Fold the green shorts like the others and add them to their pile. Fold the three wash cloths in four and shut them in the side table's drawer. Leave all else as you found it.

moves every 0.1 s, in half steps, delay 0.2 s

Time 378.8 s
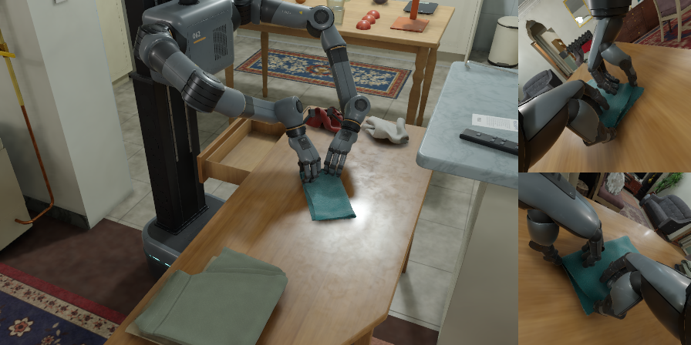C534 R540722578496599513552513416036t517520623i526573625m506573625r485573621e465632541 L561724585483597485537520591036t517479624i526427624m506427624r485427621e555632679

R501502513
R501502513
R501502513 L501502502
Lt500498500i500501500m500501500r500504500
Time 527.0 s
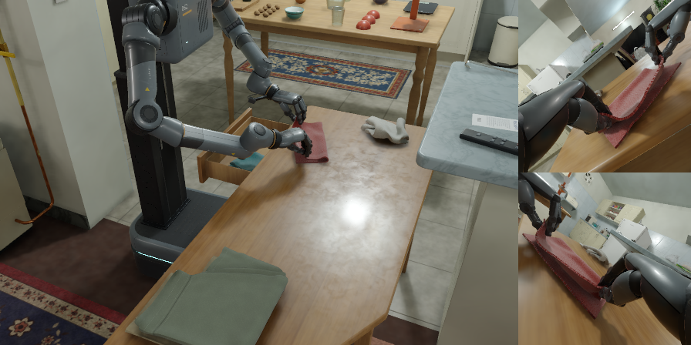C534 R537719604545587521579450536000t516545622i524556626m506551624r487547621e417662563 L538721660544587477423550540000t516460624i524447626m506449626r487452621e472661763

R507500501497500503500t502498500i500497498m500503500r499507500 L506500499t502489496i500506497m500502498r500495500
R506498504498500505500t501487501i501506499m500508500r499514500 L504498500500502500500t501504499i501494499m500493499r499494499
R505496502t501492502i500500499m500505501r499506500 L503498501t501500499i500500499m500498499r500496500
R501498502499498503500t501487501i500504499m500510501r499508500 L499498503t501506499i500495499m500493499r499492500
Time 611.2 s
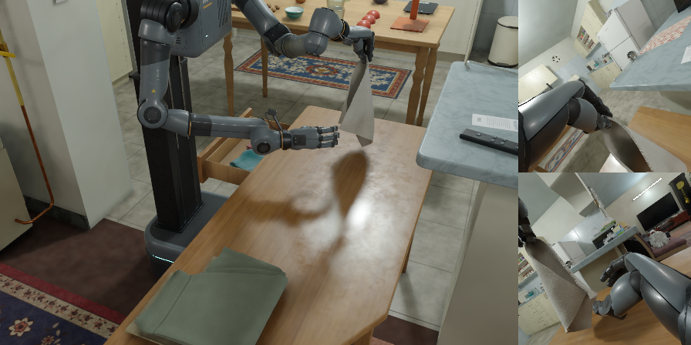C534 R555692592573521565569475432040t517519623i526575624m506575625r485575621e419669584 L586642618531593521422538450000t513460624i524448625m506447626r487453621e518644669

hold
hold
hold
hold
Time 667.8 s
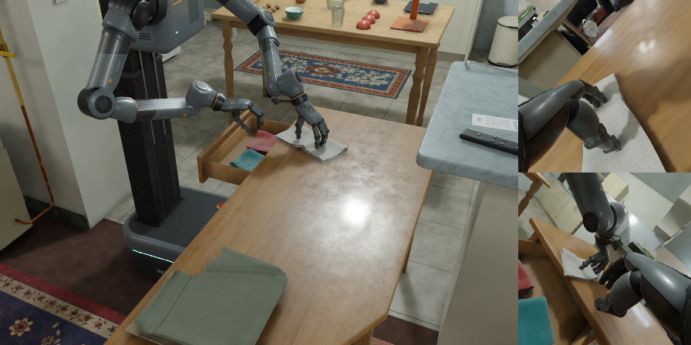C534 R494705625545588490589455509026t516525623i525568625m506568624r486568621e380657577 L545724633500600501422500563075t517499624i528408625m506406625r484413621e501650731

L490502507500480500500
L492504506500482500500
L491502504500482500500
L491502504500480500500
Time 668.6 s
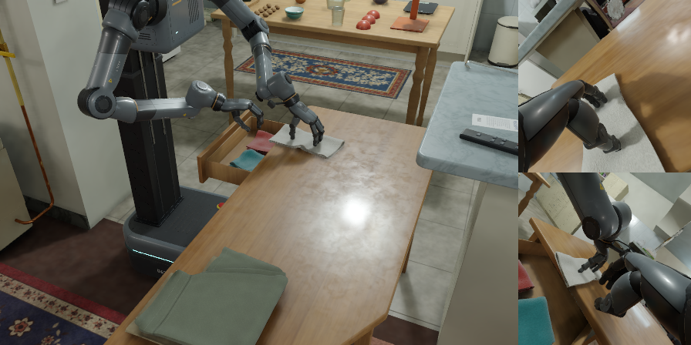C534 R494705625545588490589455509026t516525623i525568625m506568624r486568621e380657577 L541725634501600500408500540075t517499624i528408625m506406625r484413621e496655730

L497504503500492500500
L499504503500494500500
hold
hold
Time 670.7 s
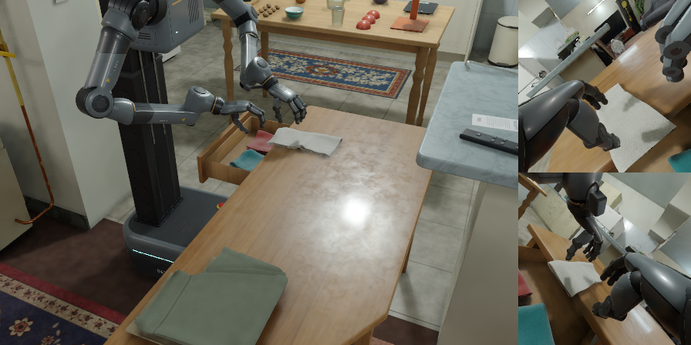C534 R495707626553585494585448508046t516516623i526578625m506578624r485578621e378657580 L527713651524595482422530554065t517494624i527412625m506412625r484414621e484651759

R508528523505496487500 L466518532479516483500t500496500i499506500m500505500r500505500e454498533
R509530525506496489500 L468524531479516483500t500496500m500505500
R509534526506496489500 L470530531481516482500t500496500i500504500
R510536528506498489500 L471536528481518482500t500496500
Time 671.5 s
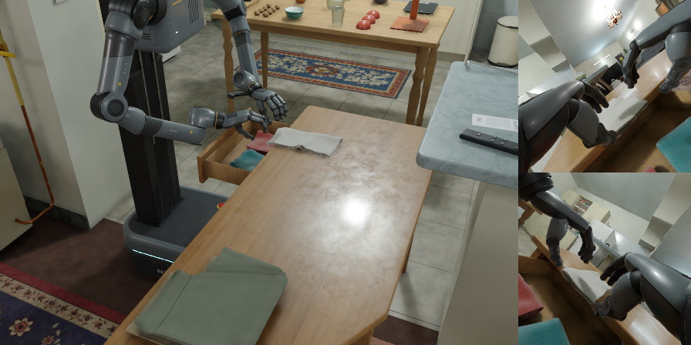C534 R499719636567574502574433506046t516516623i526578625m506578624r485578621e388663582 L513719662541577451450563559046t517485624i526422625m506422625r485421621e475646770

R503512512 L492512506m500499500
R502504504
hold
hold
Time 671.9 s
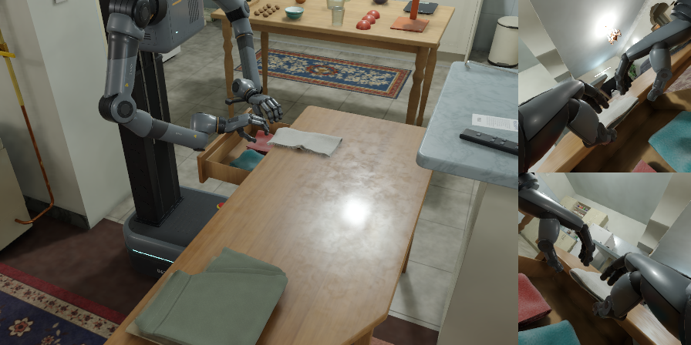C534 R500723640570571505571429506046t516516623i526578625m506578624r485578621e393665583 L510724664542571443458571557044t517483623i526423624m506422624r485421621e477647769

hold
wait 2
R500502500
hold
R503502501
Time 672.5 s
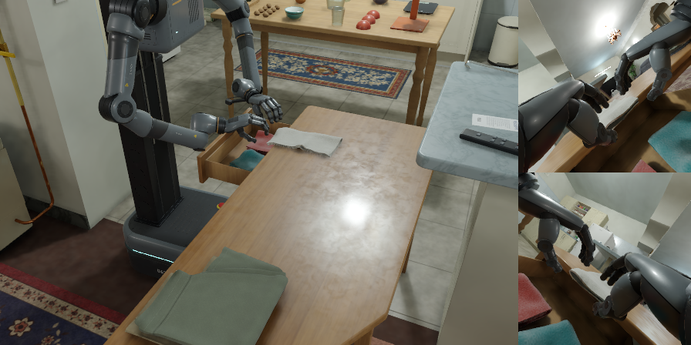C534 R500723640570571505571430506046t516516623i526578625m506578624r485578621e392664583 L510724664541571443458570557046t517485624i526422625m506422625r485421621e477647769

hold
hold
R503504501 L504506500
R504510500 L508510499
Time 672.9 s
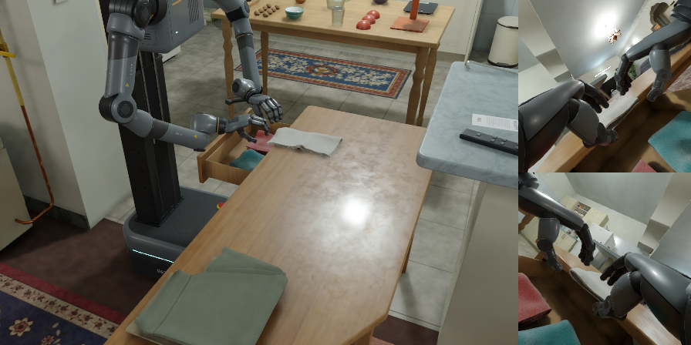C534 R500723639570571505571430506046t516516623i526578625m506578624r485578621e393665583 L510724664541571443458570557046t517485624i526422625m506422625r485421621e477647769

R509514500502500499500 L510516498
R513514499 L512518497498500501500
R514514498 L515518495
R516514497 L519516494
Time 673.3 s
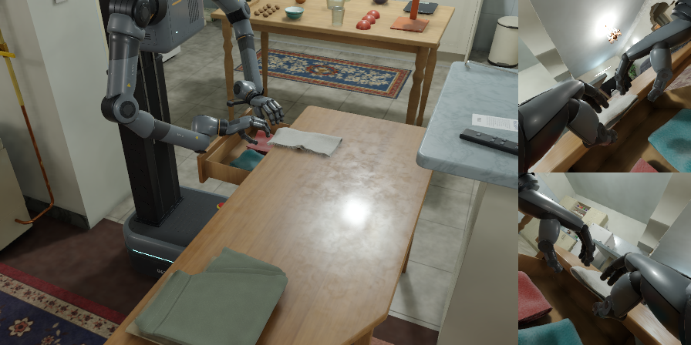C534 R501725639571571505570429505046t516516623i526578625m506578624r485578621e394665583 L511726663541571443458570557046t517485624i526422625m506422625r485421621e478648767

R518512496 L519512494
R520506496 L519508494499500498500
R519502494 L521502493
R519502494 L521500493500500500500
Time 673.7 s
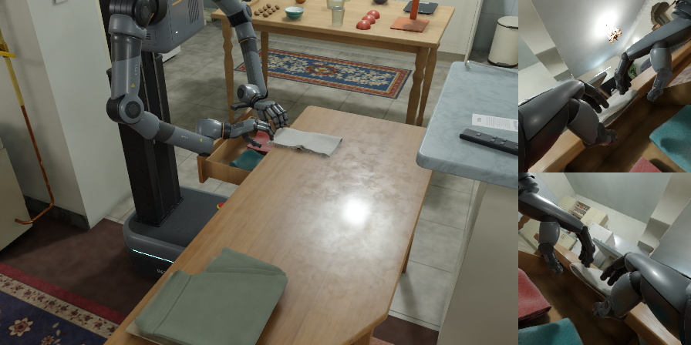C534 R505728638571571505570429505046t516516623i526578625m506578624r485578621e398666584 L515729662541571443458571557046t517485624i526422625m506422625r485421621e480650764

R524502494 L523502492
R525500493 L523502492
R525500491 L523500492
R523500492 L519500494
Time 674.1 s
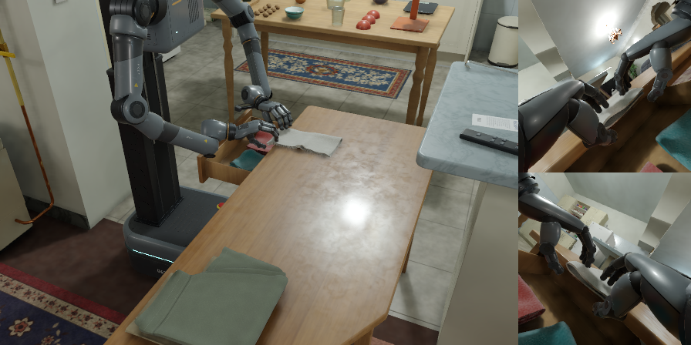C534 R510728637571571505570429505046t516516623i526578625m506578624r485578621e401666584 L520729660542570442458571557046t517485624i526422625m506422625r485421621e482650762

R517500495 L515502494
R514500496 L511502495
L506500499
L503500501
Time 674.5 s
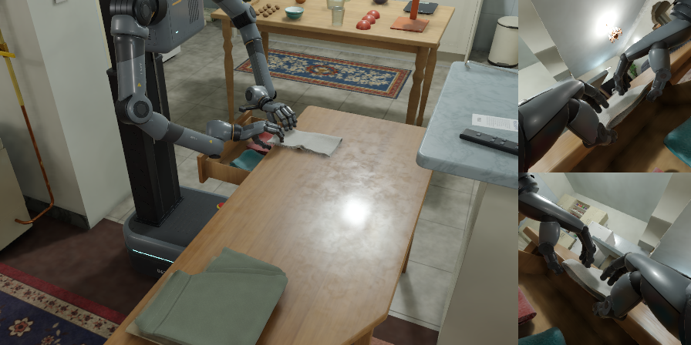C534 R514728635570571505571429505046t516516623i526578625m506578624r485578621e405666584 L524729658542570443458571557046t517485624i526422625m506422625r485421621e484650760

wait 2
L501502502
Rt501502500i500497500m500498500r500498500 Lt500498500i500502500m500502500r500503500
Rt501506500m500499500r501494500 L499500503t500489499i500505500m500503500r501506500
R500500504t500503500m500498500r500497500 L498498501t501479496i499511498m500506499
Rt500505500i500497500r500495500 Lt502468491i499518496m500510498r500505500
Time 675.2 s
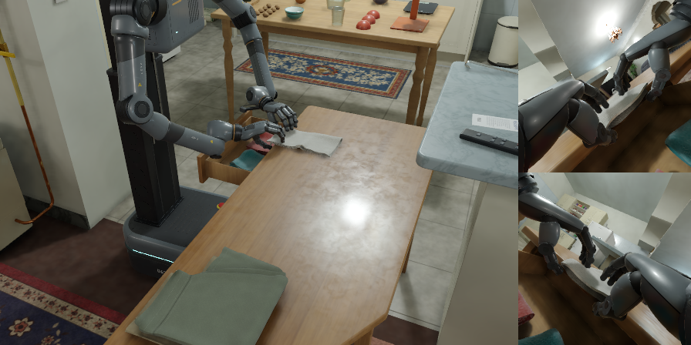C534 R514728635570571505571429505042t517518623i526576625m506577624r485576621e405666584 L524729658542570443458571557042t517482624i526424625m506423625r485424621e484650759

R500500504t501513498i499492499m500495500r500496500 L497500499t503471490i499518495m500511497r500506500
R500500504t500502500i500496500r500497500 Lt502482494i499512497m500509498r501506500
R498500505t500502500i500496500m500495500r500497500 L500498500500500500500t500493498i500506499r501507500
R500500504t499496501i500501500m500498500r500497500 L500498500t500498500i500504500m500503500r501506500
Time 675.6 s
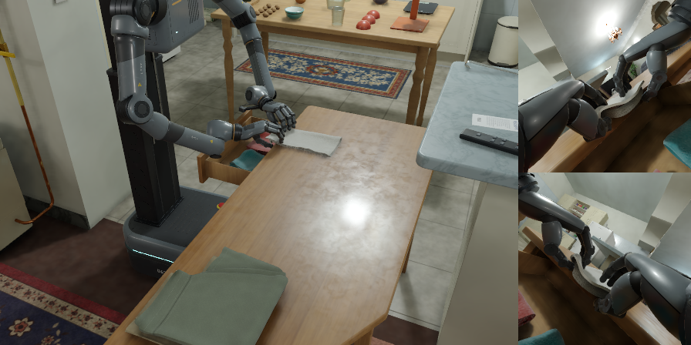C534 R514728635571571505571429505028t517527623i526570624m506573624r485571621e405666584 L523728658542570443458571557006t519459618i525437622m506434622r485431621e484650760

R500498504t501511497i499493498m500497499r500496500 L499500498t499502501i500503500m500501501r500505500
R500498504t502525492i499486496m500494498r500496500 L499500498t499506503i500501501r500504500
R500498504t503532488i499482495m500492497 L497498499t499507503i500500501m500500501
R500498504t503523491m500493498r500497500 Lt499503502i500501501m500501501
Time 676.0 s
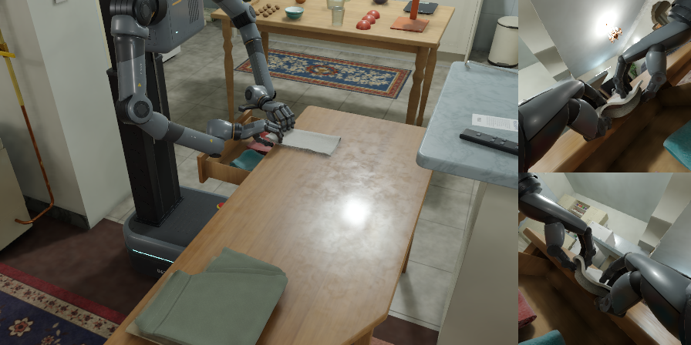C534 R514727636571571505571429505023t517529622i525567624m506570624r486568621e405666584 L523728657542571443458571557007t518460620i525437623m506435623r486437621e483650760

R497498503t502514495i499490497m500494499r500497500 L498498501t500499500i500502500m500502500r500502500
R497500503t502514494i499488496m500494499r500496500 L498496501t500495499i500504499m500503500
R500498504t502515493i499486496m500493499 L496496502t501494499i500504499m500503500r500503500
R500496504t502517492i499485495m500492498r500497500 L496498502t500494499i500504499m500503500
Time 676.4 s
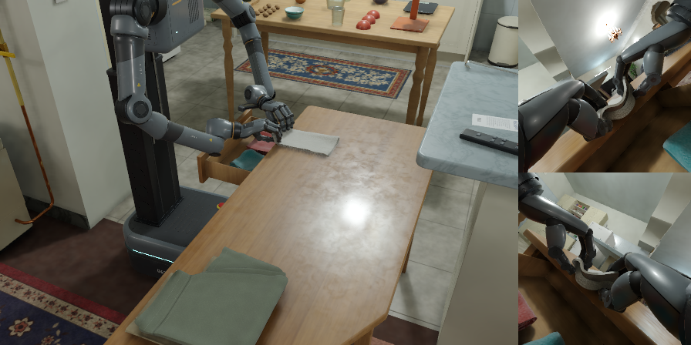C534 R514727636571571505570429505004t518544619i525562623m506565623r486564621e404666584 L523727657542571443458571557010t517464622i525438624m506436624r486439621e483650760

R498496505i499485495r500497500 L498498501t501493498i500505499
Rt502518492i499484495m500492498r500497500 L498496501t501492497i500506498m500503499r500502500
R500496504t502519491m500492497 L498496501t501491497i499507498m500504499
Ri499483494m500491497r500498500
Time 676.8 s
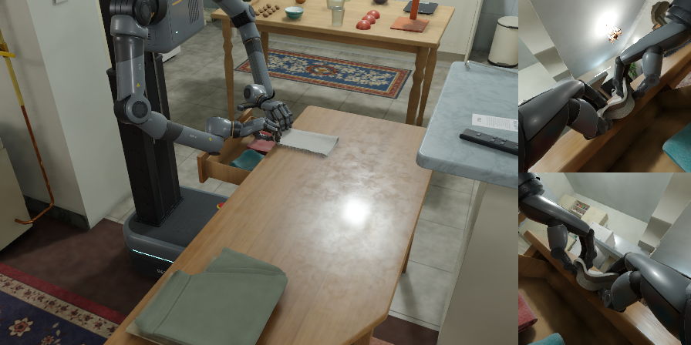C534 R513726637570571505571429505003t518543619i525561623m506564624r486561621e403666584 L522726657542571443458571557006t518462622i525440624m506439624r486442621e483650761

Rt503520491m500491497r500498500
Lt501491497r500501500
Rt503521490i499483493 Lt501490497
Ri499482493m500490496r500499500
Rt503521490 Lm500503499
Rr500499500 Li499507498
Lm500504499
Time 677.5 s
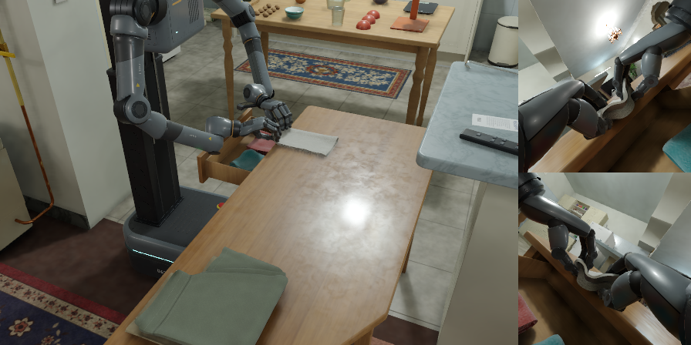C534 R513725637571571505571429505002t518543620i525561625m506563624r487557621e403666584 L522726657542571443458571557005t517462622i525441624m506440624r487445621e483650761

Rt503522489i498481493r500499500 Lr500501500
Li499508498
Lt501489497
Rm500489496r500499499 Lt501489496
Lm500504498r500501500
Lt501488496i499508497
Rt503523489r500499500
Ri498481492
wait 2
Ri498480492r500499500
hold
R501498502 L501498502
R500488500499500503500 L501488502503502501500
R500476500500502504500 L502478499505502502500
R502466499501502506500 L501466497505502502500
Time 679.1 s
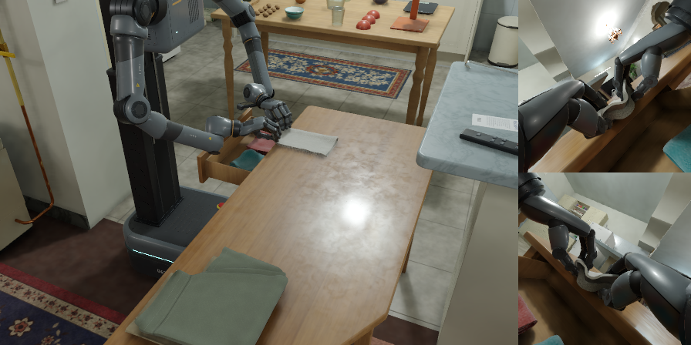C534 R513724637570571505571430505002t518543621i525560625m506563625r487555621e402666584 L522725657541571443458570558004t517462623i525441624m506440624r487446621e483649762

R504458498499504507500 L501458497506502504500
R505450498498504510500e457504521 L505450496509504505500
R504448498500504509500t503524488e454506529 L507446495509504505500
R504446494500504509500e460504528 L506448493508504503500e492484521
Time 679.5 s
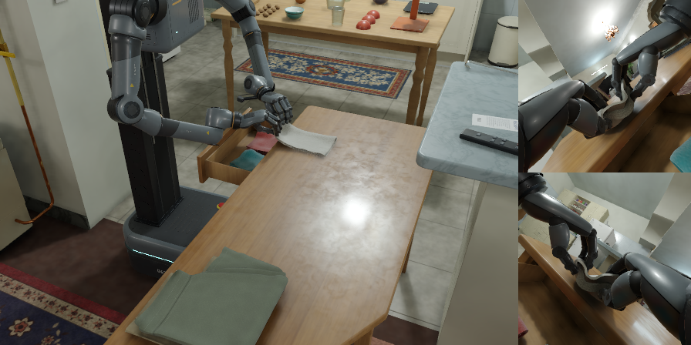C534 R513717637567575504574433504002t518543621i525560625m506563625r487555621e398666585 L522717656539575446457567561004t517462623i525441624m506440624r487446621e483646765

R506446493500504509500 L507448490508504503500
R508446492498504510500 L509446490509504505500
R507448490498504510500m500489495 L509448490509504505500m500504499
R507450490498504510500 L508450488508504503500
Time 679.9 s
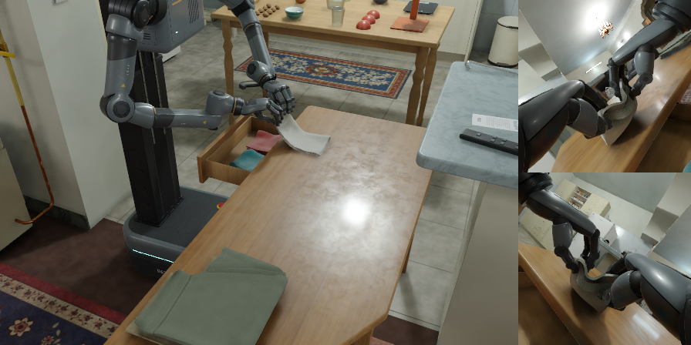C534 R514705635561579502579439501002t518543621i525560625m506563625r487555621e390668592 L523706654535579450457561567005t518462623i525441624m506441624r487446621e482641770

R507452490498504510500 L508452488508504503500
R509452490499504512500 L509452485509504505500
R508454488499504512500 L510454487509502505500
R508456488499504512500 L511456486509502505500
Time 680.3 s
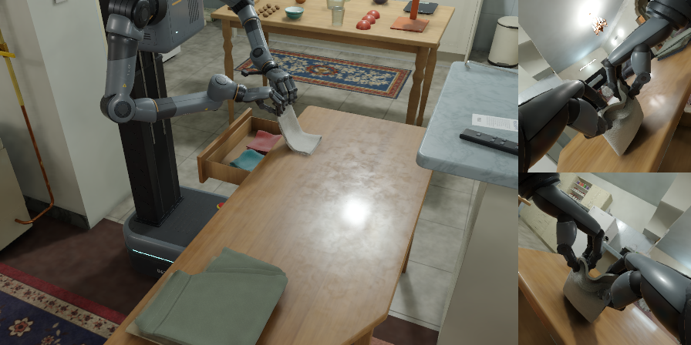C534 R516693632554584500584446500002t518543621i525560625m506563625r487555621e392667588 L525693650529584455457554573005t518462623i525441624m506441624r487446621e484637772

R508454488498504510500 L511456486511502504500
R509454485500504509500 L511456484511504504500i499508498
R509456485500504511500 L511458484509504505500
R509458485499504512500e533490477 L510460483509504505500
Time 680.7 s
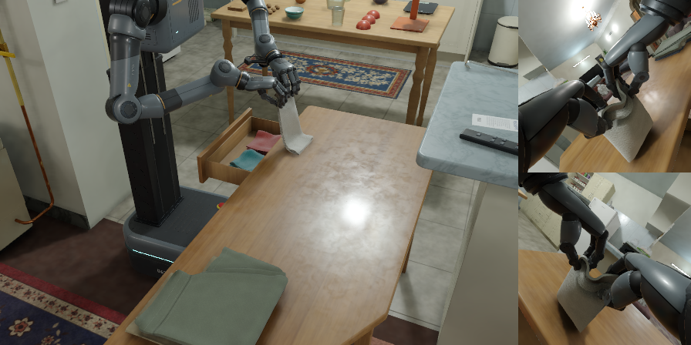C534 R517685629548588498588452498002t518542621i525560625m506563625r487555621e396666585 L527685647526588460457548576005t518462623i525441624m506441624r487446621e493629770

R511458484499504512500e533490477 L512460482511504504500t501487495m500504498r500501500
R511462484498504510500e531492482 L514460481511502504500i499508497
R511462484498504510500m500489496 L514462481509502505500t501486495i499509497
R510462483499504512500 L511464480509504505500m500504499
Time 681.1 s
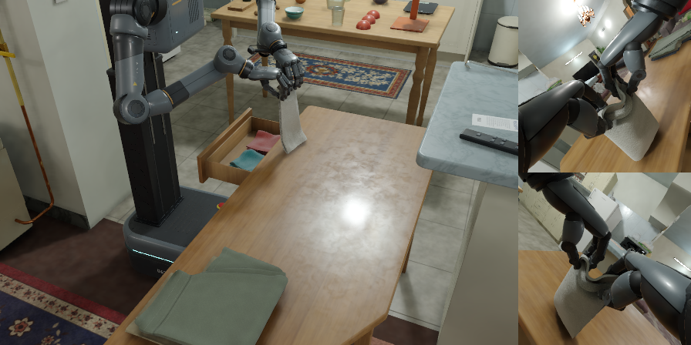C534 R518675626541591497591459495002t518542621i525560625m506563625r487555621e404664581 L529676643522591465458541581004t518463623i525442624m506442624r487446621e502618766

R508466483500504511500 L512468482511504504500i499508497
R511472484500504509500r500499500 L512472482508504503500t501484494i499509497
R510478487499502507500 L510478483508502503500t501486495i499508497
R508484488499502507500 L509484485505502502500
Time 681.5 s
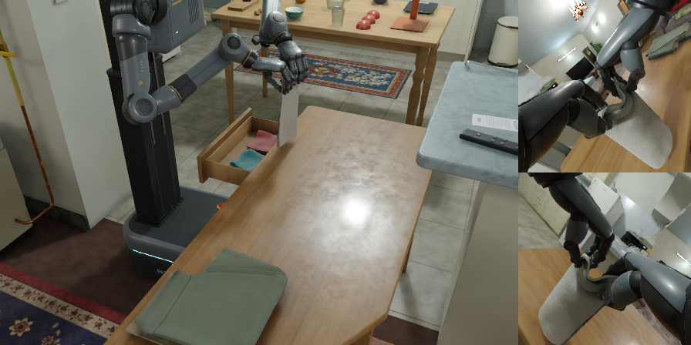C534 R520668622534594495594466492002t518542621i525560625m506562625r487555621e411663579 L531668639518594471458534584004t518463623i524442624m506442624r487447621e509608761

R506492493 L507490490503502503500
R504496498
hold
hold
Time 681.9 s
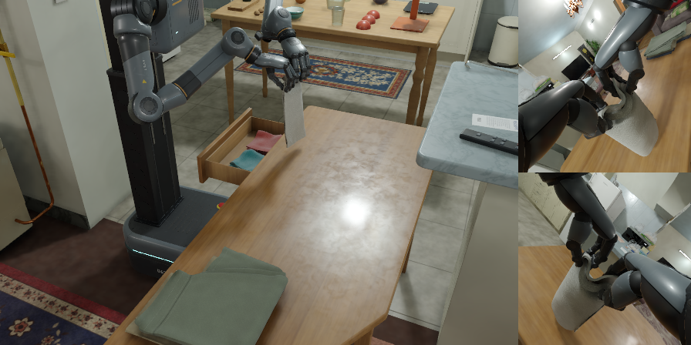C534 R521665619530595494595469491002t518542621i525560625m506562625r487554621e415662578 L533665635516595474459530586004t518463623i524442624m506442624r487447621e512603757

hold
L501500502
hold
hold
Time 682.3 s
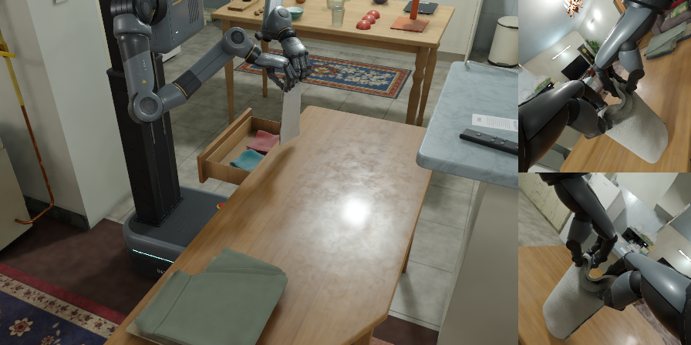C534 R521665619530595494595469491002t518542621i525560625m506562625r487554621e415662578 L533665636516595474459530586004t518463623i524442624m506442624r487447621e512603756

hold
hold
hold
hold
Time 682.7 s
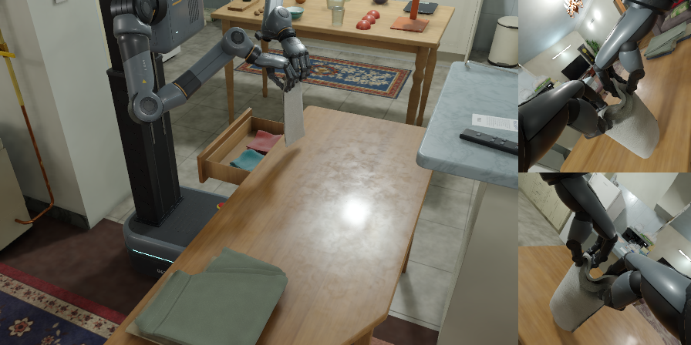C534 R521665619530595494595469491002t518542621i525560625m506562625r487554621e415662578 L533665636516595474459530586004t518463623i524442624m506442624r487447621e512603756

hold
hold
hold
B493500500
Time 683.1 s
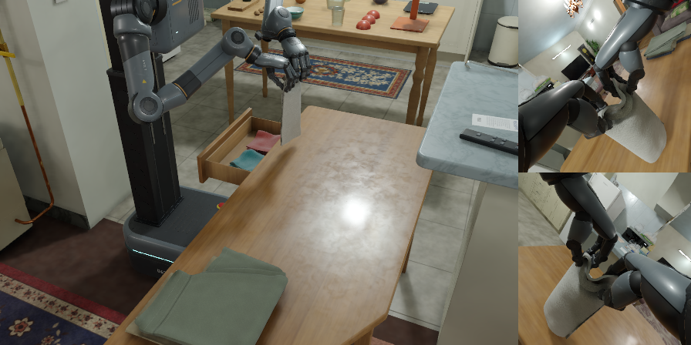C534 R521665619530595494595469491002t518542621i525560625m506562625r487554621e415662578 L533665636516595474459530586004t518463623i524442624m506442624r487447621e512603756

B479500500
B463500500
B453500501
B448500501
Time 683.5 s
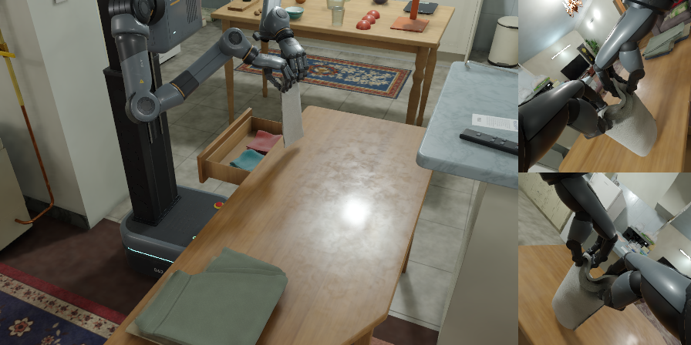C534 R517666620530595495595470491002t518542621i525560625m506562625r487554621e412662579 L529666637515595474459530586004t518463623i524442624m506442624r487447621e509603758

B451500501
B461500500
B475500500
R508504499
